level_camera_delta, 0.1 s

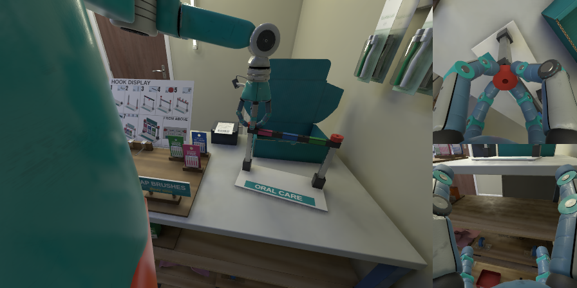R 223 413 -20, -7 -5 100, 68 73 9, 126, tips 0 -73 123, 72 0 123, 0 72 123, -72 0 123. L 110 195 457, 0 100 0, 18 0 98, 21, tips 0 18 122, 17 0 122, 0 -17 122, -17 0 122. Base. Head 57 30. Camera 1228, 0 50 86, 100 0 0

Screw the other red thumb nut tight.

R500500500i500500500m500500500 L500499500500559500485t500483491i476500485m500525484r526500483 B500500500 E499500
